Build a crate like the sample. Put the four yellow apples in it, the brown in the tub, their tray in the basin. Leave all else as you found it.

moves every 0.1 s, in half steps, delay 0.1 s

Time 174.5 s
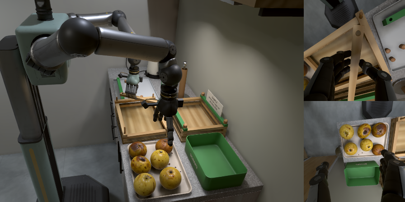C532 R521641425501600500479500598126t500425645i523574647m500574647r477574647e455547396 L483680548499600494529506596016t500519644i523485647m500485646r477485646e453583614

L514498401499462498500e538506416
L514500401497462499500e531518417
L516500400497462499500e527512408
Re506504504 L513502403499464498500e522496399
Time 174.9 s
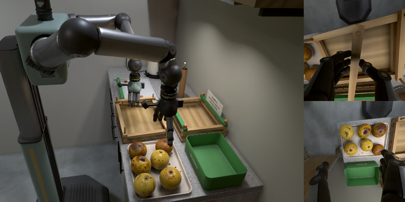C532 R521641424501600500479500598126t500425645i523574647m500574647r477574647e455547396 L487680526501600494501506600016t500519644i523485647m500485646r477485646e462583595

L513502403499470498500e516494400
L511506411500476500500
L511508425499484498500
L505514448499492498500
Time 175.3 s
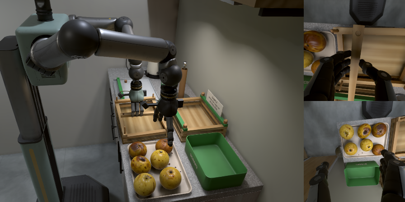C532 R521641424501600500479500598126t500425645i523574647m500574647r477574647e455548396 L491681505503600494477506597016t500519644i523485647m500485646r477485646e465583574

L502512470499496498500
L501508484
hold
L497498499
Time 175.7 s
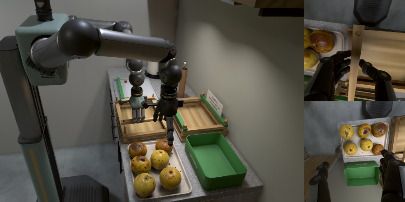C532 R521641425501600500479500598126t500425645i523574647m500574647r477574647e455548396 L492684496503600494473507596016t500519644i523485647m500485646r477485646e465587565

hold
hold
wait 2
L497498504t500476489m500516494
L496498506
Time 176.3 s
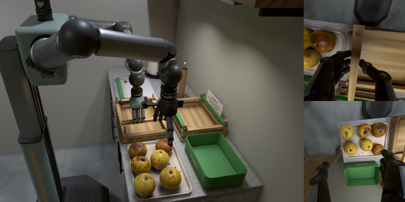C532 R521641424501600500479500598126t500425645i523574647m500574647r477574647e455548396 L492684496504600494474507596016t500519644i523485647m500485646r477485646e465587565

hold
hold
hold
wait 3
L500496491
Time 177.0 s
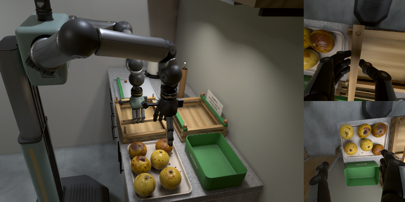C532 R521641425501600500479500598126t500425645i523574647m500574647r477574647e455548396 L492684496504600494474507596016t500519645i523485647m500485646r477485646e465587565

L504496482498498501500
L504496478
L504496482501498502500
L502498490
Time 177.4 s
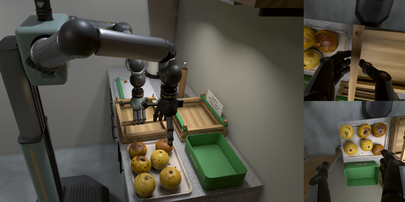C532 R521641425501600500479500598126t500425645i523574647m500574647r477574647e455548396 L493684492503600493472507596016t500519645i523485647m500485646r477485646e465587562

L499502498
L496506502
L496508502499500498500m500517493
L498508501
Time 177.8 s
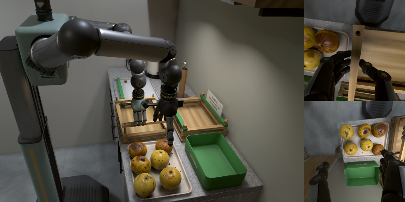C532 R521641425501600500479500598126t500425645i523574647m500574647r477574647e455548396 L494685491502600494472507596016t500519645i523485647m500485646r477485646e465588560

L498508501
hold
L496500502
hold
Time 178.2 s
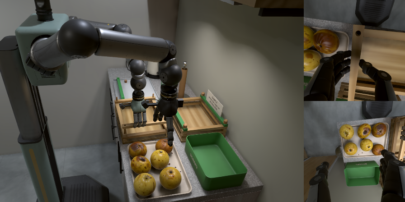C532 R521641424501600500479500598126t500425645i523574647m500574647r477574647e455548396 L494687491503600494472507596016t500519645i523485647m500485646r477485646e465589559

hold
L496500502
L496506502
L496516502
L496524502
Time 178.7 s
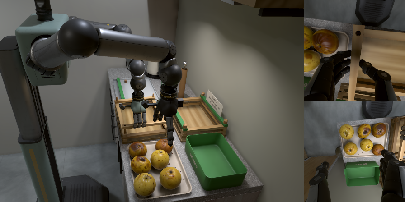C532 R521641425501600500479500598126t500425645i523574647m500574647r477574647e455548396 L494687491503600494472507596016t500519645i523485647m500485646r477485646e465589559

L496528502
L496530502
L498524501
L498516501
